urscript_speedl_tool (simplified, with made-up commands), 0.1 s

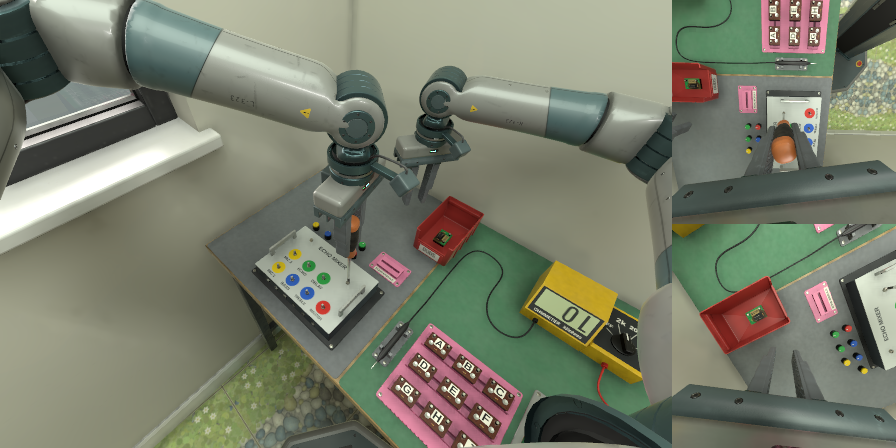R 190 505 523, 0 100 0, -98 0 -20, 30. L 23 437 334, 0 100 0, -56 0 -83, 29. Base. Head -12 49. Camera 628, 0 76 66, 100 0 0

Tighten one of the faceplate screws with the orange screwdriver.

right: speedl(in_tool([0.000, 0.000, 0.000, 0.00, 0.00, 0.00]), a=5)
right: rq_move(196)
left: speedl(in_tool([0.002, 0.004, -0.006, 0.01, -0.01, -2.17]), a=5)
left: rq_move(255)
set_base([0.000, 0.000, 0.00])
set_head([0.00, 0.00])
